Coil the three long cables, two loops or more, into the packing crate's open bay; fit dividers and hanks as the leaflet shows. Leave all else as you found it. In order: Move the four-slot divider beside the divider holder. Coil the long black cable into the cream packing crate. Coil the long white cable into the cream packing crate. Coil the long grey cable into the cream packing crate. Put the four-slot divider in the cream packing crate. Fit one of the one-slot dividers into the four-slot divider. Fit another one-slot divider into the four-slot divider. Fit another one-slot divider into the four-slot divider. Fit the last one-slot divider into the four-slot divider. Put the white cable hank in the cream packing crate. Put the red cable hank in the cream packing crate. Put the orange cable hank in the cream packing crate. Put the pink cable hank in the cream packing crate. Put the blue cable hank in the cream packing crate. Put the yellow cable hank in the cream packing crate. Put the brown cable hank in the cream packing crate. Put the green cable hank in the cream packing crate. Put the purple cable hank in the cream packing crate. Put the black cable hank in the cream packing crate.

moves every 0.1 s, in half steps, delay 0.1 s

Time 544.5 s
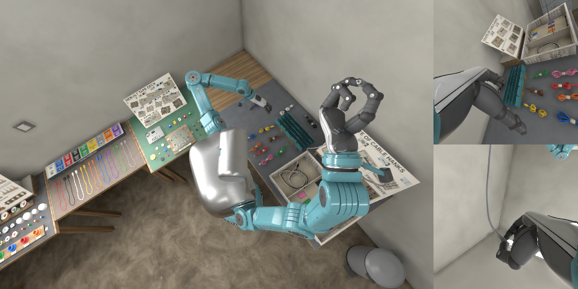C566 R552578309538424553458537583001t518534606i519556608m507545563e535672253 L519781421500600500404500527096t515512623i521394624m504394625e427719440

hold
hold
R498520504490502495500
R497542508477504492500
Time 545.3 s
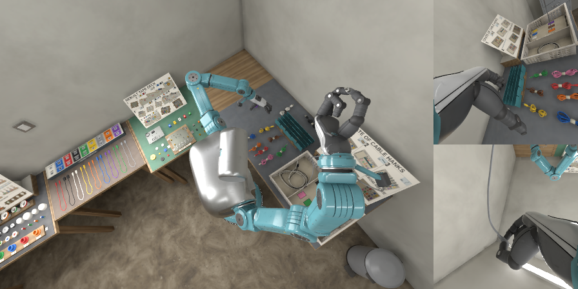C566 R551588311535432565465555576001t518534606i519556608m507545563e537674250 L519781420500600500404500527096t515512623i521394624m504394625e427719440

R430536559477506494500
R441538571477506494500
R460542577481506493500e489490521
R476544578483504493500
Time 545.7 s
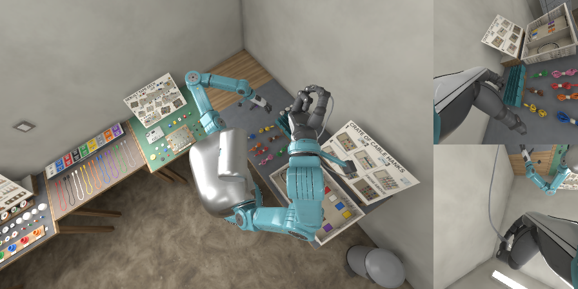C566 R538596323535441573472568568001t518534606i519556608m507545563e535672252 L519781420500600500404500527096t515512623i521394624m504394625e427719440

R491544575483504493500
R501546574483504493500
R511546569485504493500
R521548563488504495500
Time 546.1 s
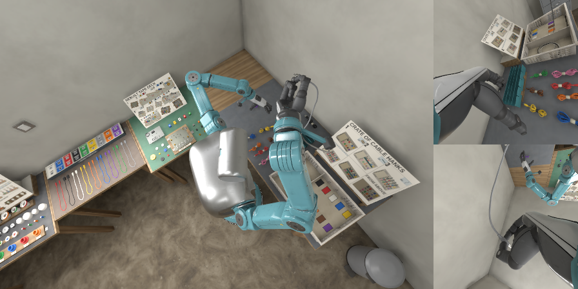C566 R535606340534449579478577560001t518534606i519556608m507545563e535672258 L519781420500600500404500527096t515512623i521394624m504394625e427719440

R530550554488502497500
R534550548488502497500
R539552541490502497500e521518511
R543552537490502499500e523520506
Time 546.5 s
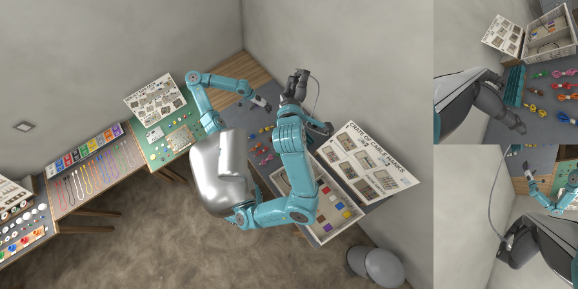C566 R540617352535455582482583553001t518534606i519556608m507545563e539675264 L519781420500600500404500527096t515512623i521394624m504394625e427719440

R548552529490502501500
R550554522490500501500
R553554516492500503500
R557554510492500505500
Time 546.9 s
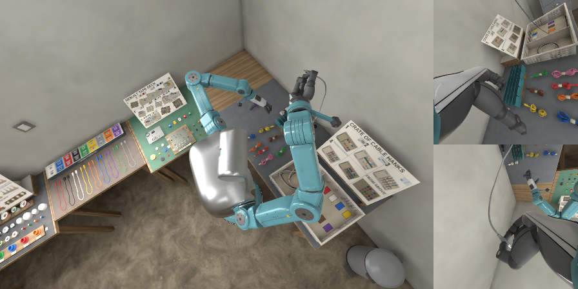C566 R549627358535460585483586548001t518534606i519556608m507545563e544680265 L519781421500600500404500527096t515512623i521394624m504394625e426719440

R560552500490498507500
R562552491491498509500
R563552483491498511500
R564552473491498513500
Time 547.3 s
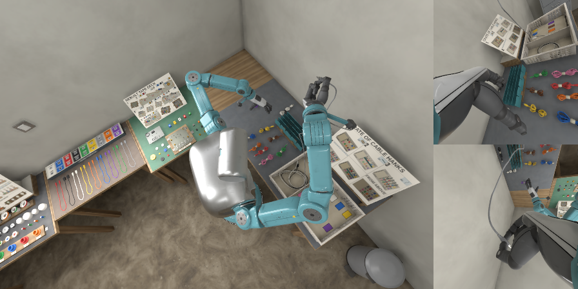C566 R563640360536467587478588542001t518534606i519556608m507545563e551687265 L519781421500600500404500527096t515512623i521394624m504394625e426719440

R563552461491498517500e524530468
R561554453489498519500
R554556444489496521500
R547556436488496521500
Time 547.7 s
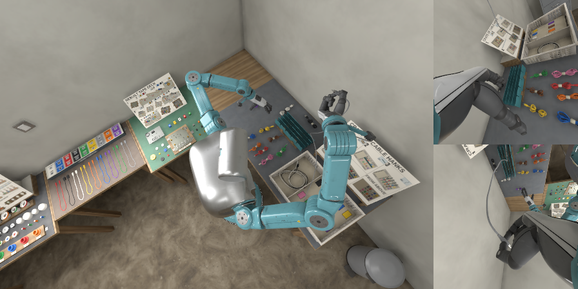C566 R575650354538476589469588537001t518534606i519556608m507545563e557694259 L519781421500600500404500527096t515512623i521394624m504394625e427719440

R539556429488498523500
R531556426488500525500
R518558422486502527500
R506556421484502529500e500526442
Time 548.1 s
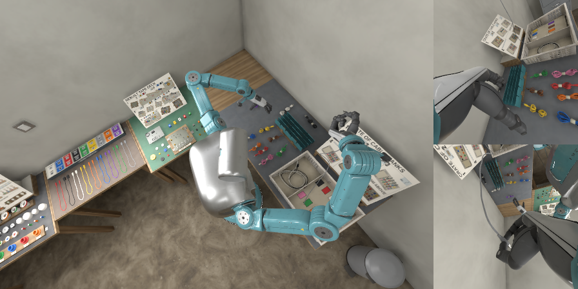C566 R584663340539490592454584528001t518534606i519556608m507545563e561702250 L519781421500600500404500527096t515512623i521394624m504394625e426719440

R494554424484504531500
R485554429484506533500
R473554436484508533500
R466552442483510535500
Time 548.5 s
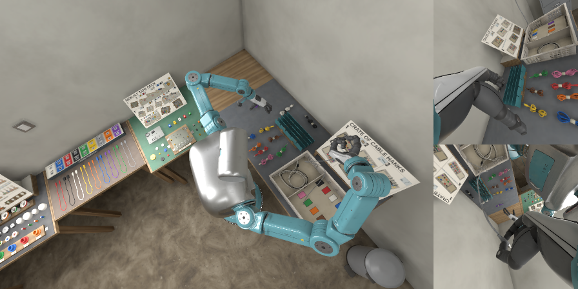C566 R585676323541508591438575522001t518534606i519556608m507545563e561708238 L519781420500600500404500527096t515512623i521394624m504394625e426719440

R456548451481512536500
R449544462481514538500
R444544474481518538500e485506465
R441544482481522540500e486502469
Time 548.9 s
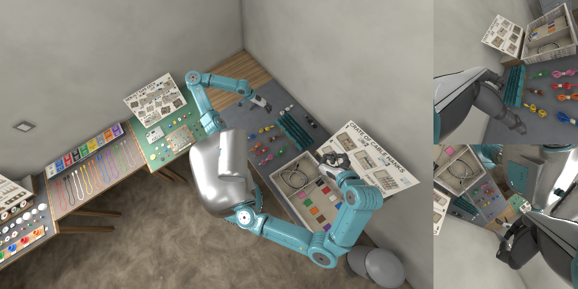C566 R576688310544533584420557519001t518534606i519556608m507545563e559712229 L519781420500600500404500527096t515512623i521394624m504394625e427719440

R437542491483524539500e488500477
R434544501483526539500e491500483
R429544513483528539500e491492491
R428544525483530539500
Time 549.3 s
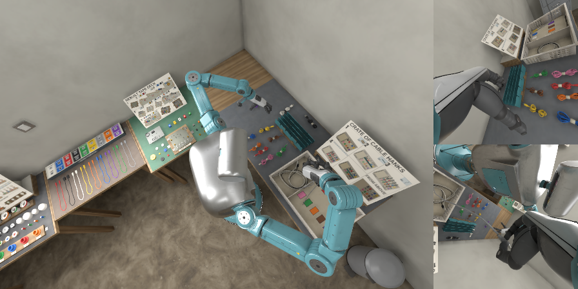C566 R562699307545556569411536529001t518534606i519556608m507545563e556712223 L519781420500600500404500527096t515512623i521394624m504394625e427719440

R429546541485534537500
R434546555487536537500
R441546571489536537500
R451544576490534533500e509472543
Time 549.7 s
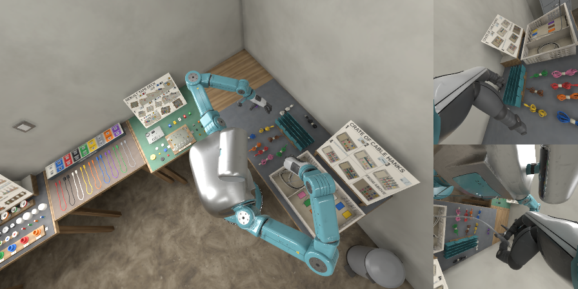C566 R549708313543573553413518545001t518534606i519556608m507545563e556709225 L519781420500600500404500527096t515512623i521394624m504394625e427719440

R470528550495522520500
Rt499504499i501494496
R500500500
hold
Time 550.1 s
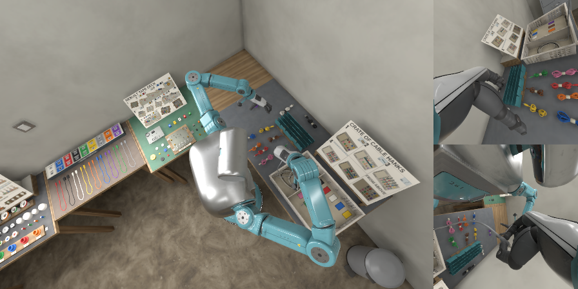C566 R540716324537584540421506561001t518534607i519556608m507545563e557705231 L519781421500600500404500527096t515512623i521394624m504394625e427719440

hold
hold
R500498502
hold
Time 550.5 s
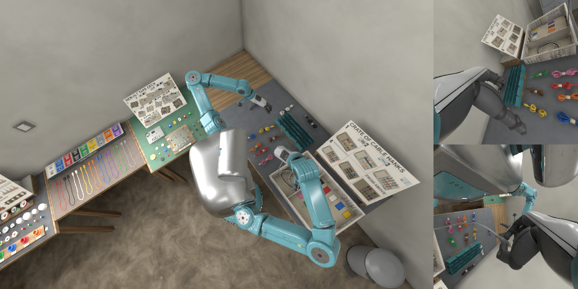C566 R540716324537583541421505561001t518534607i519556608m507545563e557705231 L519781421500600500404500527096t515512623i521394624m504394625e427719440

hold
R500500502
hold
hold
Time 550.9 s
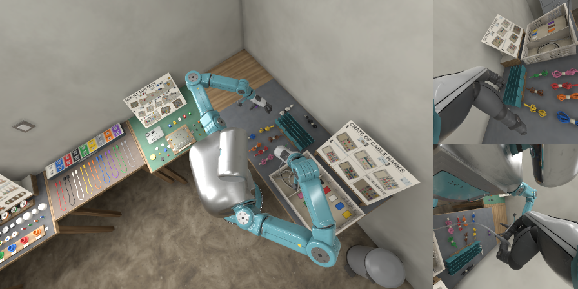C566 R540716325537583541421505561001t518534607i519556608m507545563e557705231 L519781421500600500404500527096t515512623i521394624m504394625e427719440

hold
R493520545497516512500
R490540589496532524500
R502548612498540528500
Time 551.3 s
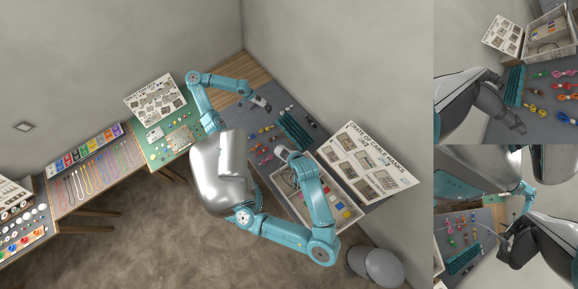C566 R540716325537584540422505562001t518534607i519556608m507545563e558704234 L519781420500600500404500527096t515512623i521394624m504394625e427719440

R518546613502542526500e507480572
R538546608506542522500
R555544600509540517500
R571544595513540515500
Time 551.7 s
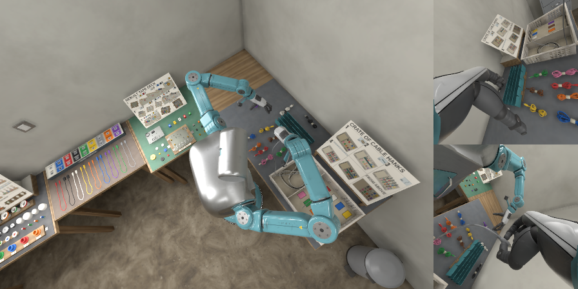C566 R543727351529591528446491584001t518534607i519556608m507545563e560700251 L519781421500600500404500527096t515512623i521394624m504394625e427719440

R585544586515540511500e506510552
R597542571515540507500e503508542
R607538558514540503500
R616538544514540501500
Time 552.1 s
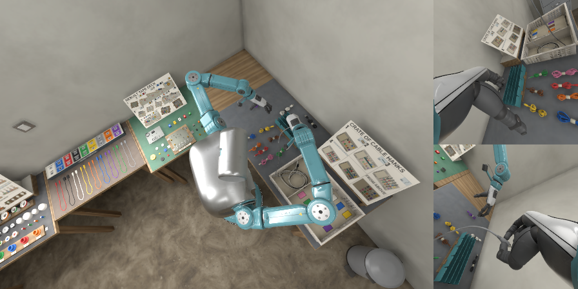C566 R559737369529592527474480594001t518534607i519556608m507545563e561702262 L519781421500600500404500527096t515512623i521394624m504394625e427719440

R622538529514540499500
R627538511512540497500
R630536496512540495500e507522512
R629538479508540495500
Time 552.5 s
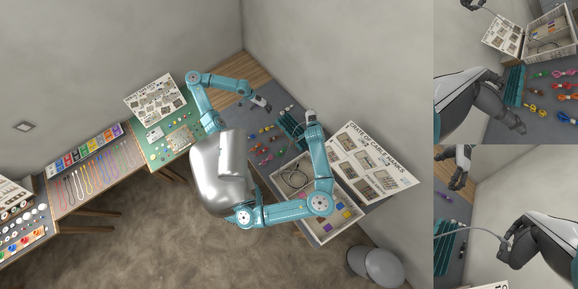C566 R585744376536590526501472596001t518534607i519556608m507545563e563708268 L519781421500600500404500527096t515512623i521394624m504394625e427719440

R628538463506538496500
R624538447504538496500
R619540431500536498500
R608542414498534502500e508520473
